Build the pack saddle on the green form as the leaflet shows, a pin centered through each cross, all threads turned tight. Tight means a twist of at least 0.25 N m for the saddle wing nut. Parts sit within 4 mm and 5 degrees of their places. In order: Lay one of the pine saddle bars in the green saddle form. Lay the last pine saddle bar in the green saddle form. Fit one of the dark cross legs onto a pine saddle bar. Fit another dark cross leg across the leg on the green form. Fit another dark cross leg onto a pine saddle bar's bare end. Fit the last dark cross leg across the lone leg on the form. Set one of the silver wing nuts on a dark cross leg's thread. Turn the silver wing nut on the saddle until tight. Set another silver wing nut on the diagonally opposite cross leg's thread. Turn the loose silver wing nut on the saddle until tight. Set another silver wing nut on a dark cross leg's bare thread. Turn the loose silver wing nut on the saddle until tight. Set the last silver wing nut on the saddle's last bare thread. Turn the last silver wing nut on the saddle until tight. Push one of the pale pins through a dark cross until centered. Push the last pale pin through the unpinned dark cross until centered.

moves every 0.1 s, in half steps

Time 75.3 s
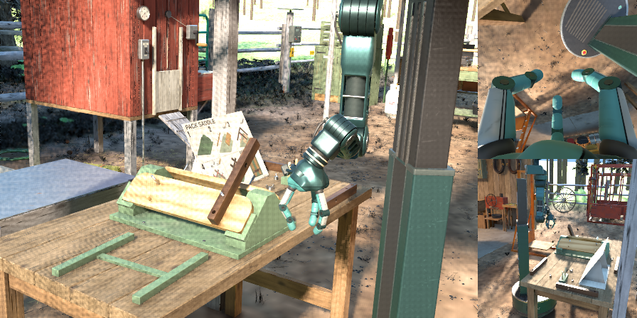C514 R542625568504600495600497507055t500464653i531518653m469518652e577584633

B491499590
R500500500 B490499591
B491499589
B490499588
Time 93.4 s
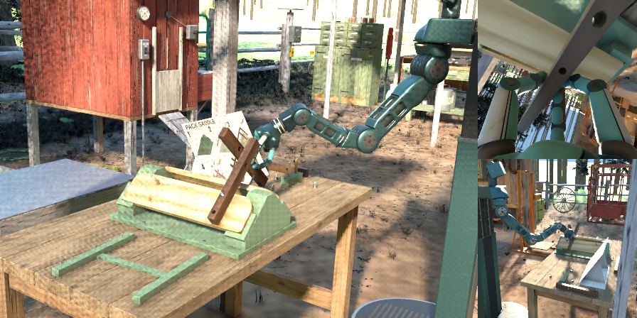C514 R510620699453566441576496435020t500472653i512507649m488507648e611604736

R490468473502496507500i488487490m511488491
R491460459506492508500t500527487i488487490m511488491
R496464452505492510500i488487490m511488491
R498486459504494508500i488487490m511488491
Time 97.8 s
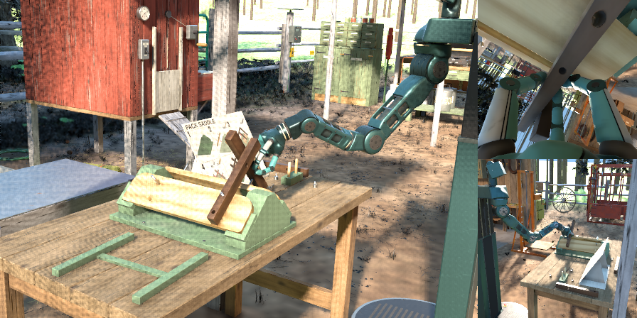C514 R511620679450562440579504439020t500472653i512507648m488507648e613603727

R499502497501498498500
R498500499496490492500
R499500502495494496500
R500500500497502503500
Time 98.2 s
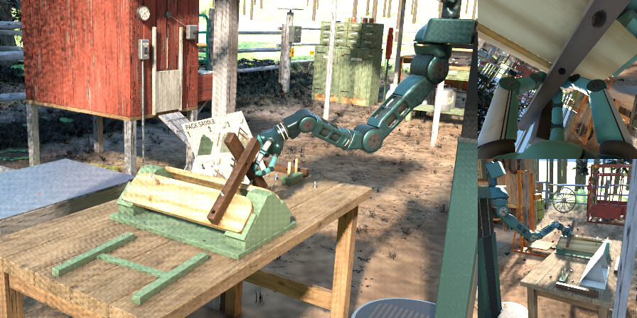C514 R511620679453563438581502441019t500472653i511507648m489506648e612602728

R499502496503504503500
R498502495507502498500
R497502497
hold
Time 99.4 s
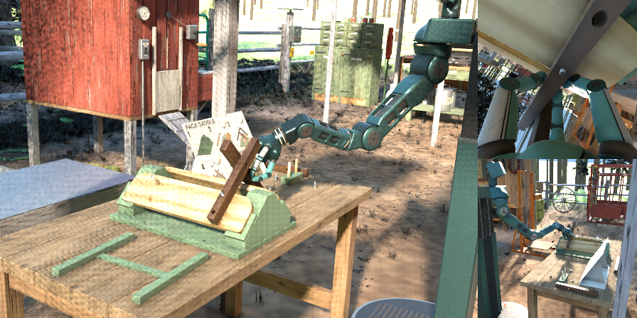C514 R509625675452565441580504440019t500472653i511506648m489506648e610599725

R496506492m514492491
R498504495
R499502497
hold
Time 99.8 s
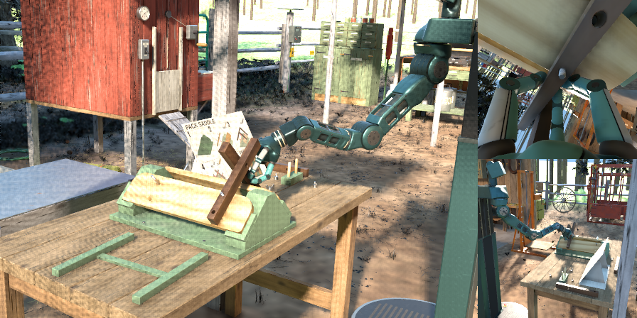C514 R508626674452565441580504439019t500472653i511506648m489506648e610599724

hold
Rt500514495i492495496m507496496
Rt500499500i499500500m501500500
Ri501501500m499501500
Rt500499500i502501500m498501500
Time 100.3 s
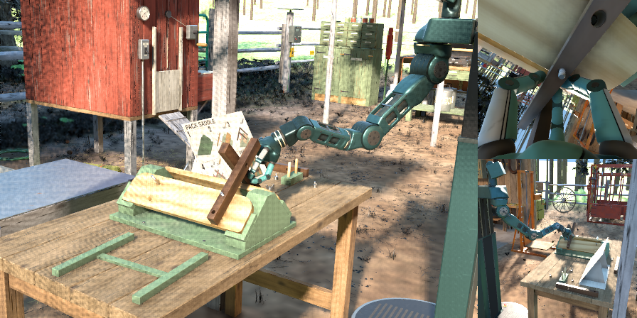C514 R508626674452565441579504439021t500469654i511507648m489507648e610599724

Rt500499499i503501500m497501500
Rt500498499i503502500m497502500
Rt500493499i513508502m487508502
Rt500493499i516509503m484509503
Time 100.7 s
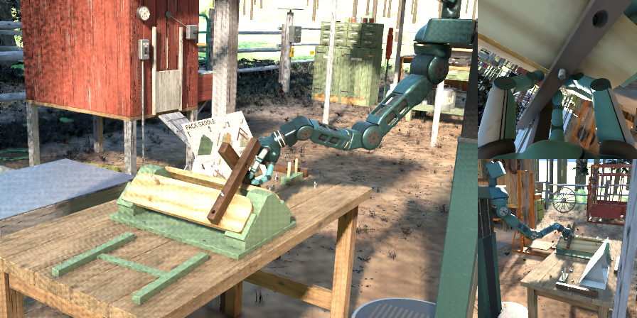C514 R508626674452565441579504439030t500466653i516509649m484509648e610599724

Rt500496500i514508504m486508504
Rt500501500
Ri504502501
Rm498501501
Ri501501500
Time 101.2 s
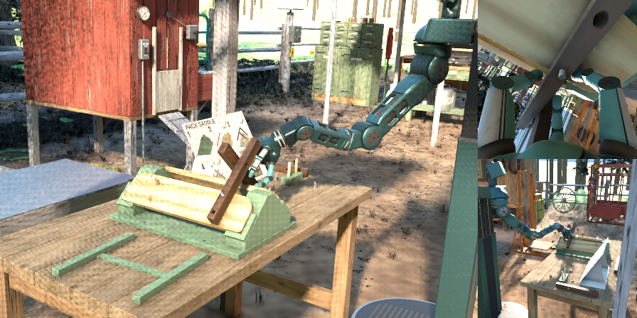C514 R508626674452565441580504439054t500464653i530517652m470517652e610599724

hold
hold
R508484513
R518468528
R526460541500502500500
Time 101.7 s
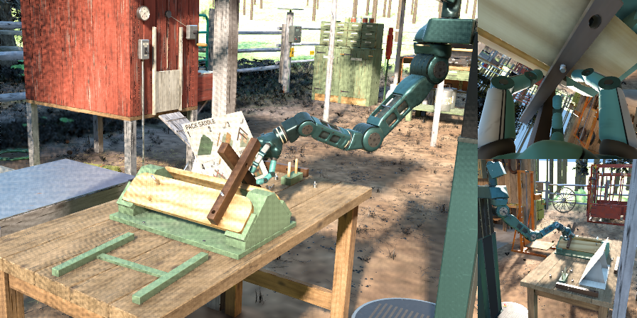C514 R510622678452565441579504439054t500464653i531518652m470518653e611601726

R531464549501504498500
R545472571499508496500
R560482594500514494500
R572494608500520489500
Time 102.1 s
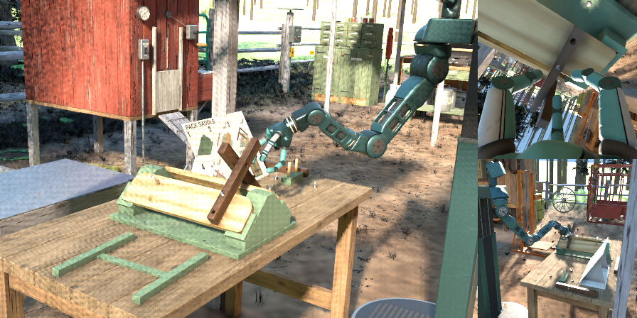C514 R520617693449566445574502433054t500464653i531518652m470518653e617608732

R575502616500522487500
R577510619498522487500
R579514617500524487500
R580516616500524487500
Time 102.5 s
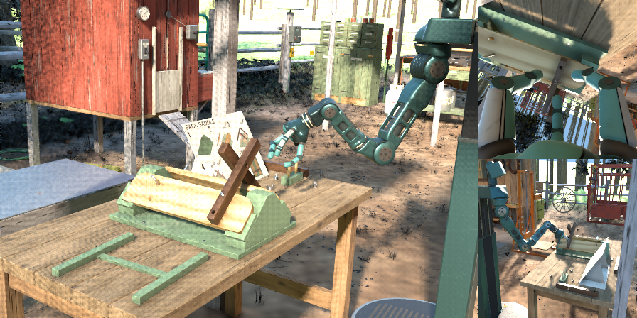C514 R536619717447570453562496422054t500464653i531518652m470518653e628616741

R580516616500524487500
R580518616499526485500
R580520614499526485500
R582520614501526485500
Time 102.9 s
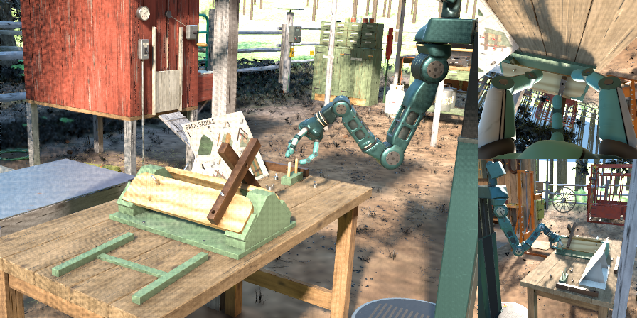C514 R553622741446575462547490412054t500464653i531518652m470518653e639622748

R583520612500528487500
R583520612500528487500
R583520612500528487500
R583520612501528485500
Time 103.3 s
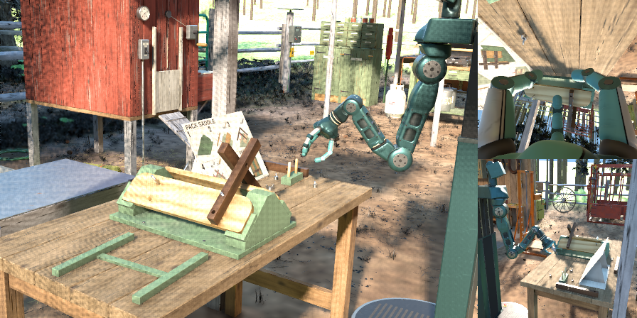C514 R570626764446579472529486405054t500464653i531518652m470518653e650625753

R586518611501530485500
R586518611503530486500
R586518611502530488500
R588518610502530488500
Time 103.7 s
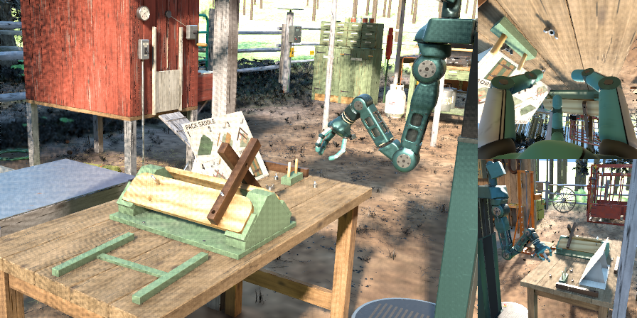C514 R587630786448584483508485401054t500464653i531518652m470518653e657626755

R590518611500530487500
R591518609502530488500
R591516607502532488500
R595514604504532489500
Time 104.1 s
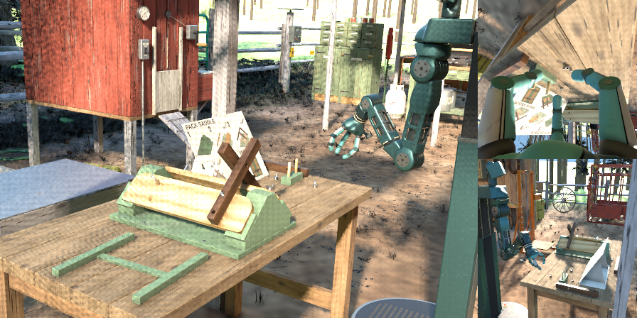C514 R606633808452588494486486402054t500464653i531518652m470518653e661626757

R596512605504532489500
R599512603504530489500
R599510603503530491500
R602510602503532491500
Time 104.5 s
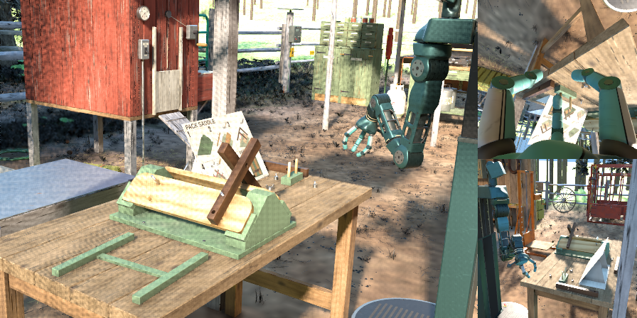C514 R626635828458591505465489407054t500464653i531518652m470518653e662626763

R603508603505532491500
R605508599505530491500
R603508598505530491500
R605508597503530491500
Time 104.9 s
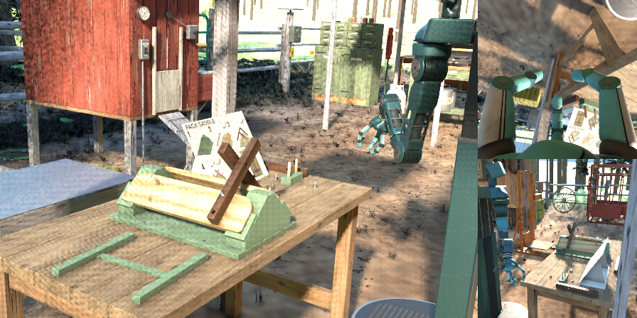C514 R644637846464592514449492415054t500464653i531518652m470518653e664624772

R605506597505530493500
R606506595505530493500
R603506592505528493500
R586504575505524493500
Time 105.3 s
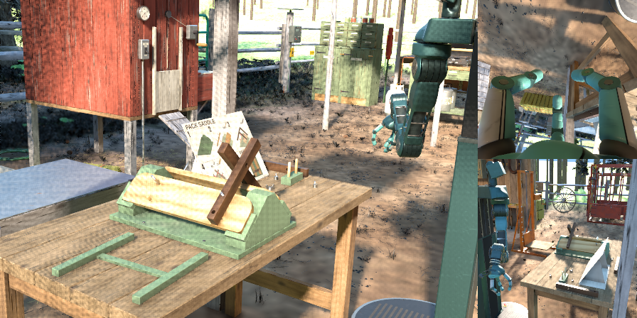C514 R666638864471593522433496426054t500464653i531518652m470518653e668620784

R565502557504518495500
R537500532
R514500514501504498500
hold
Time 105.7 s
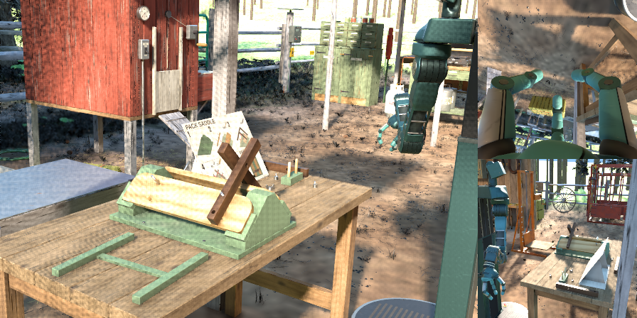C514 R675638872475593525427499432054t500464653i531518652m470518653e671617789

hold
B499500501
B495500507
B488500519
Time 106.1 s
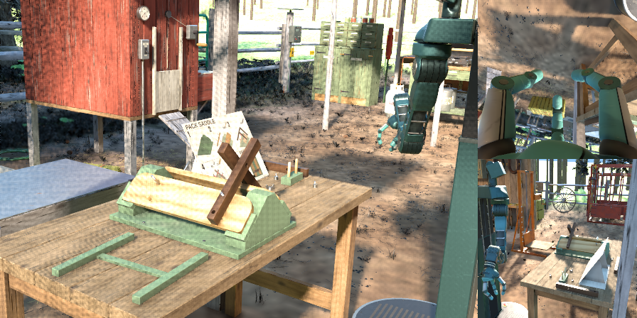C514 R674638872475594525427499431054t500464653i531518652m470518653e671617789

B478499535
R501498496 B469499549
R501498496 B461498560
B456497568
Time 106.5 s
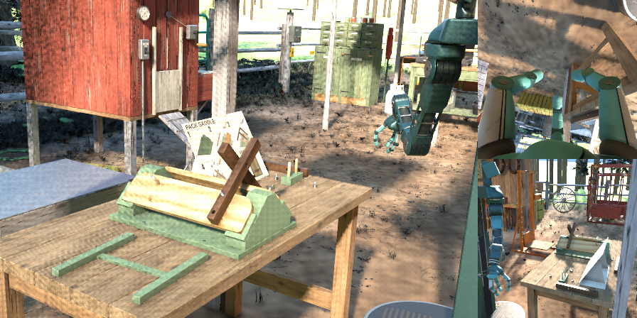C514 R666638863472594521438499422054t500464653i531518652m470518653e675617781

R500500500 B452497576
B449496578
R500500500 B449496579
B450496578
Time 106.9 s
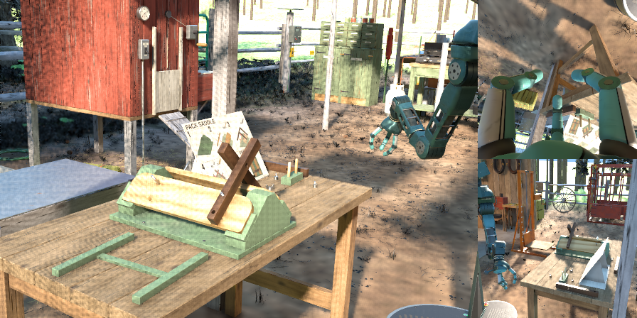C514 R658638846468594514457499410054t500464653i531518652m470518653e684617769

B454497571
B458497563
B465498554
B473498542
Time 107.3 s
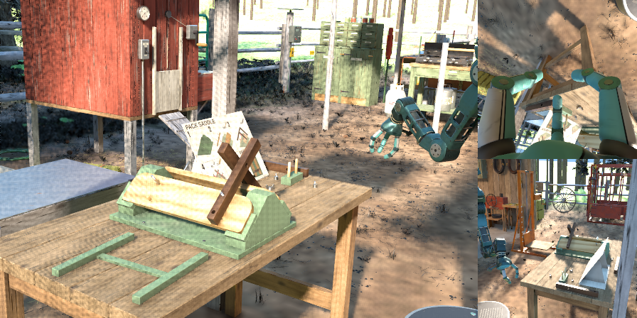C514 R654638833465593508473499404054t500464653i531518652m470518653e694617760

R499500502 B482499527
B491499513
R499502502 B501499508
R499502502 B511499516
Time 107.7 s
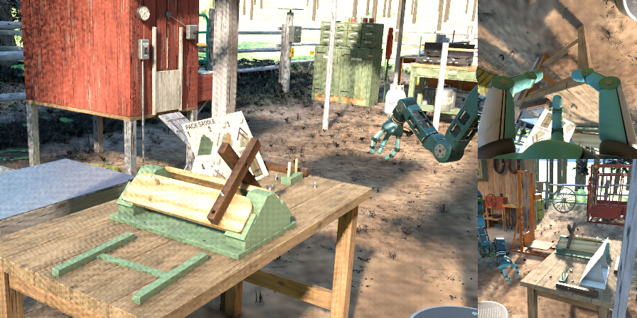C514 R653638830465593507477499403054t500464653i531518652m470518653e697617759

B521500533
R494500498 B529501549
B536502562
R493500495 B542502570
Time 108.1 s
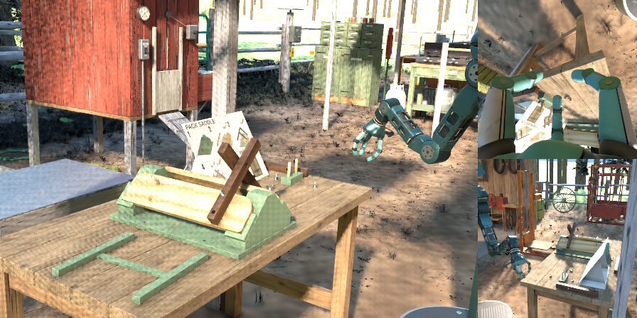C514 R628638817464593502490499400054t500464653i531518652m470518653e683617753

B548503577
B551504582
B552504585
B551504582
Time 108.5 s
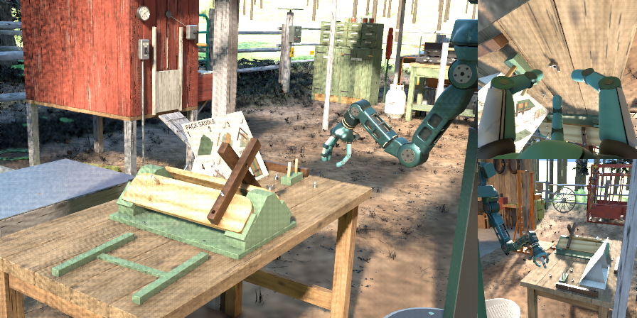C514 R594638792465594495510499400054t500464653i531518652m470518653e658617739

B549504578
B544504572
B538503562
B532502549
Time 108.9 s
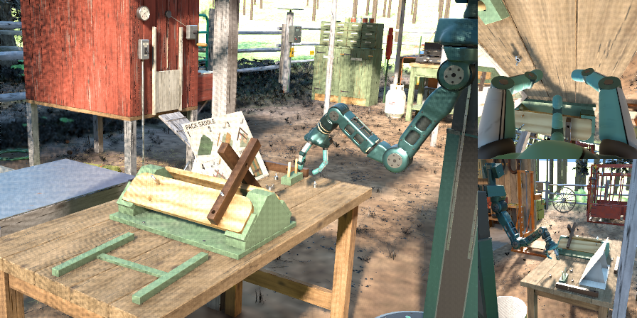C514 R563638756467594488531499405054t500464653i531518652m469518653e639617720

B523502535
R503498503 B514501522
R504500506 B506501507
B506501493
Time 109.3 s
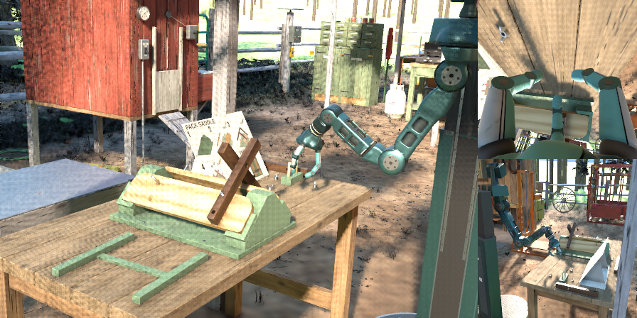C514 R556638747468594486536499407054t500464653i531518652m469518653e633617713

B512501483
B522501472
R494502498 B531500461
B538499450
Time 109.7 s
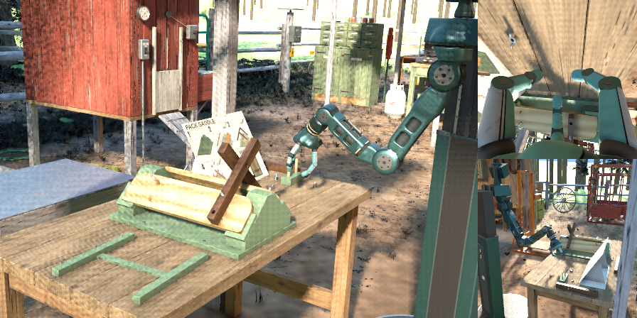C514 R552638751466593489529499404054t500464653i531518652m469518653e627617712

B545498441
R501500503 B551498434
B557497428
B562496421
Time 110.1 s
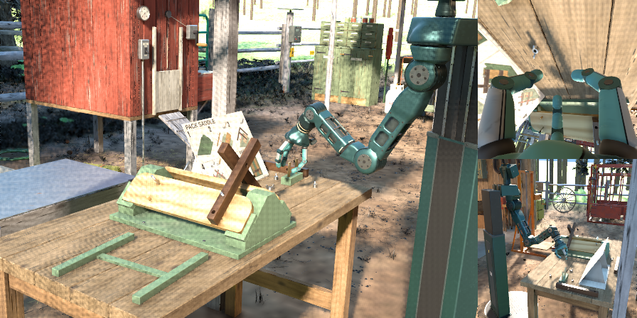C514 R546638762465593494514499401054t500464653i531518652m469518653e612617711

B565495416
R497502501500502500500 B568494412
B571494411
B572494411
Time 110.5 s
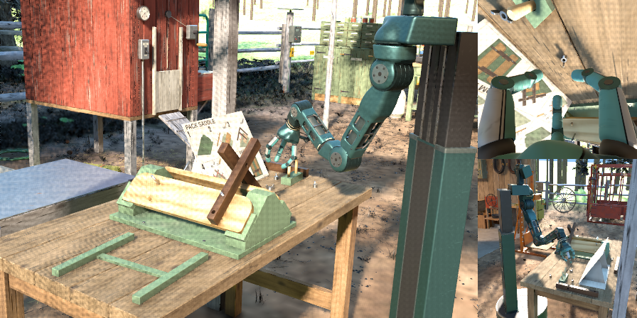C514 R538638781464593504487499401054t500464653i531518652m469518653e591617714

B570494413
R500500500 B569494414
B567494419
B563494424
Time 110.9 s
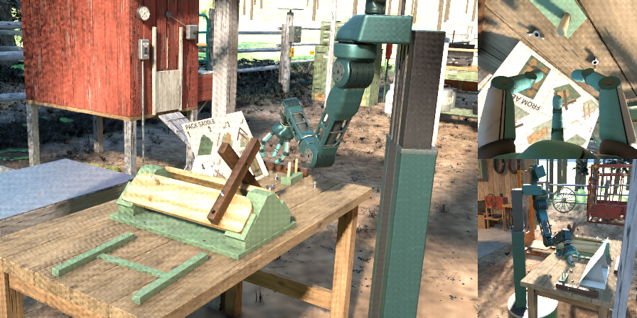C514 R535638800467593512463499407054t500464653i531518652m469518653e570617722

B558495429
B553496437
B547496446
R501498498 B541497453
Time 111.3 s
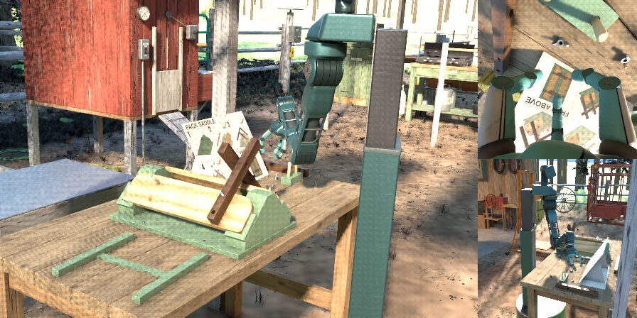C514 R537638814469593518447499415054t500464653i531518652m469518653e556617732

B533498463
R500500500 B525498474
B516498482
R503498499500498500500 B508499491
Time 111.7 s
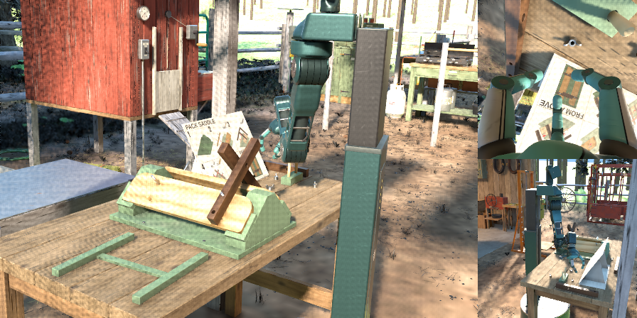C514 R536638820471594520441499419054t500464653i531518652m469518653e550617737

R501498498
hold
hold
hold
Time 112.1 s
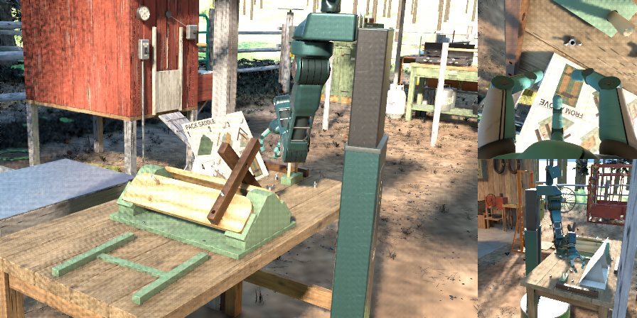C514 R536638820471593520442499419054t500464653i531518652m469518653e549617737

hold
hold
hold
hold
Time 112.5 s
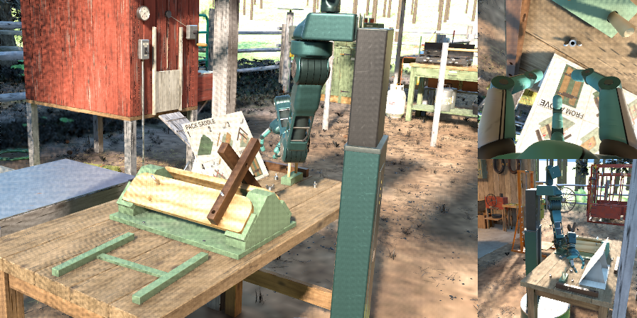C514 R537638820471594520441499419054t500464653i531518652m469518653e549617738

hold
hold
R504504529 B500500500
R510508561
R513514596502500501500
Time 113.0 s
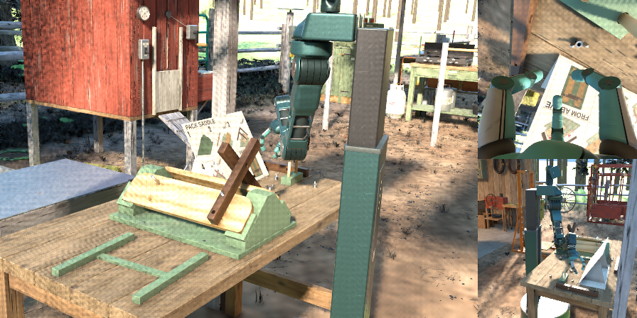C514 R537639826471594520441499419054t500464653i531518652m469518653e550615742

R513520613504498501500
R510526616
R504532601504498501500
R501542564
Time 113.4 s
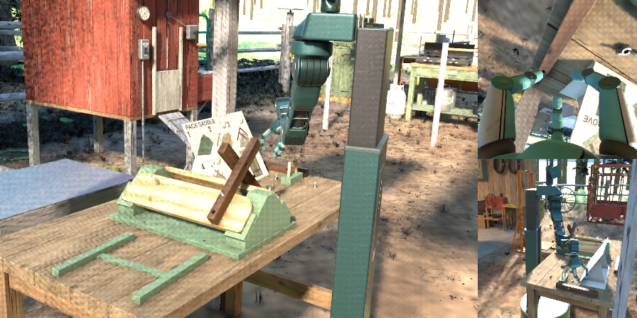C514 R539644848469593520443499418054t500464653i531518652m469518653e550604757

R501548526
R501536504
hold
hold
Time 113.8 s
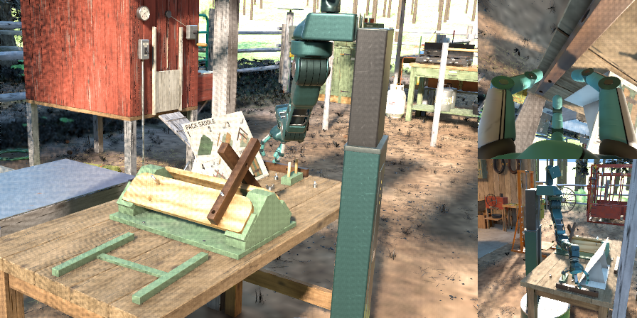C514 R539651851469593521443500418054t500464653i531518652m469518653e550602759

hold
R500514500
R500528500
R501536498
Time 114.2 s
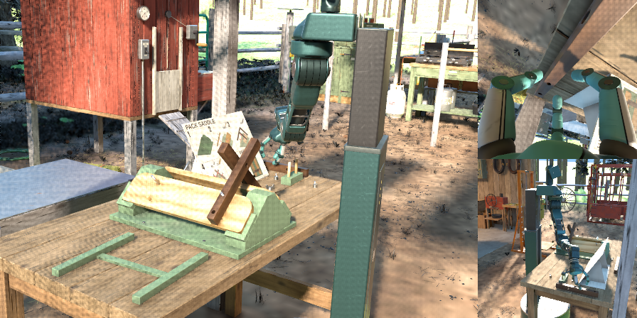C514 R539654851469593521443500418054t500464653i531518652m469518653e550602759

R501534498
R499534497
R498532499
R498520499
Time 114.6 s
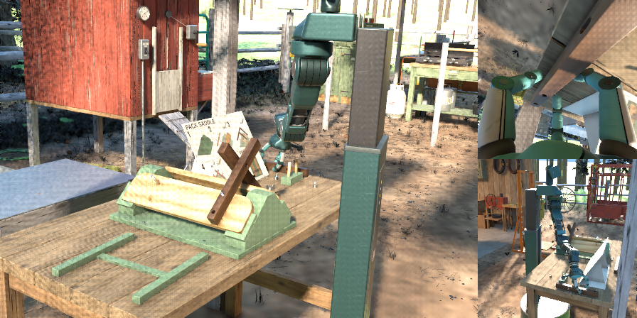C514 R539661851469593521443500418054t500464653i530518652m469518653e550602758

hold
Ri502501501
hold
Rt500503500i500500501m503498500
R500504500t500509500i495497501m508495500
Rt500512500i491495501m511494500
